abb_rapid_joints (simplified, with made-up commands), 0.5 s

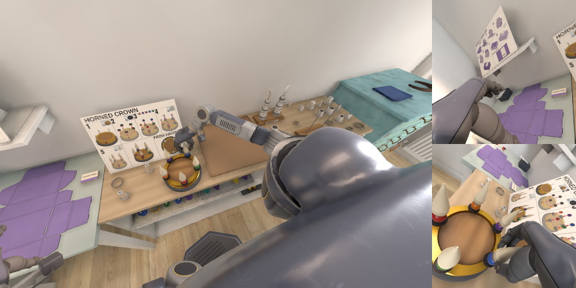R joints 54 56 -79 82 78 -65 -41, 522 -181 116, 0 0 -100, 49 87 0, 20, tips 15 30 124, 24 64 125, 5 64 124, -11 43 56, -22 42 51. L joints -81 29 126 141 22 -66 -43, 400 328 264, 54 17 -83, -79 -24 -56, 96, tips 15 12 123, 21 -106 124, 4 -106 125, -13 -107 122, -28 -104 102. Torso joints 621. Base. Head -37 52. Camera 93 -47 696, 50 -37 -78, -60 -80 0
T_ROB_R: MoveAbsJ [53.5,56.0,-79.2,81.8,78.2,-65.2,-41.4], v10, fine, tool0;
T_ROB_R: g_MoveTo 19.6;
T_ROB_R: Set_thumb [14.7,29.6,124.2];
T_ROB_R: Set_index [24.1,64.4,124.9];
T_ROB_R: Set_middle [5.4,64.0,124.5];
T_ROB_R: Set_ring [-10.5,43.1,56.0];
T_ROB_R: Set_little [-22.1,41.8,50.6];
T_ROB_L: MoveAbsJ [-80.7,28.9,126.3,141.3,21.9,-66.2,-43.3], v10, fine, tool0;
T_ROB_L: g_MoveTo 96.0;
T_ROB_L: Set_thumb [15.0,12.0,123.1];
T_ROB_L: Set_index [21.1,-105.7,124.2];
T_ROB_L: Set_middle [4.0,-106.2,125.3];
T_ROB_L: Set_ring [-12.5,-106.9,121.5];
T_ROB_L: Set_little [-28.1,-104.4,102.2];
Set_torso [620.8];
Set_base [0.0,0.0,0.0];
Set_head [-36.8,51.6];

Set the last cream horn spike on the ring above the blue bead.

T_ROB_R: MoveAbsJ [54.0,44.6,-81.9,99.5,25.9,-70.8,32.9], v150, fine, tool0;
T_ROB_R: g_MoveTo 4.6;
T_ROB_R: Set_thumb [17.7,42.5,120.2];
T_ROB_R: Set_index [22.8,57.5,122.9];
T_ROB_R: Set_middle [6.2,58.0,122.9];
T_ROB_R: Set_ring [-10.8,43.3,55.9];
T_ROB_R: Set_little [-21.6,41.4,50.6];
T_ROB_L: MoveAbsJ [-80.7,28.8,126.1,141.1,21.8,-66.1,-43.2], v10, fine, tool0;
